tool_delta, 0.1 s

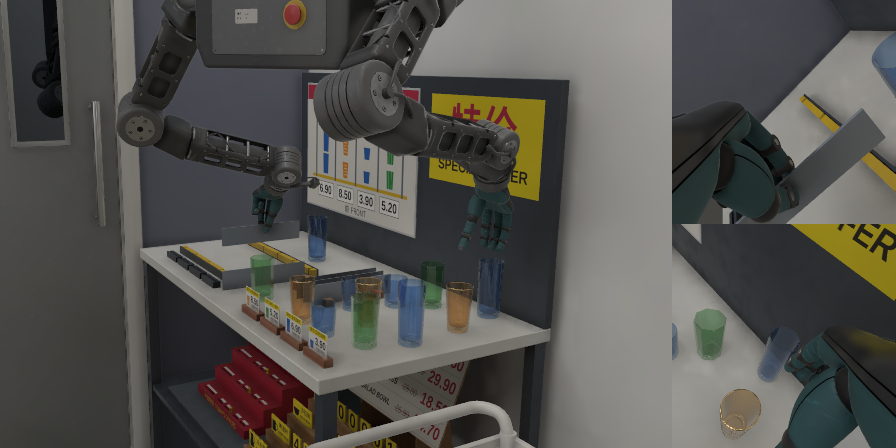R 272 329 1404, -25 97 0, 56 14 82, 96, tips 15 -12 123, 21 106 124, 4 106 125, -13 107 122. L -177 408 1897, -19 98 9, 37 16 -92, 0, tips 15 -40 124, 23 -54 125, 7 -53 125, -10 -42 56. Base. Camera 519, 0 20 98, 100 -1 0

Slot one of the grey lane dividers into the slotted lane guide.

R500500500 L489447513498499498500t502485494i499507497m499507497r500500500 B500500500
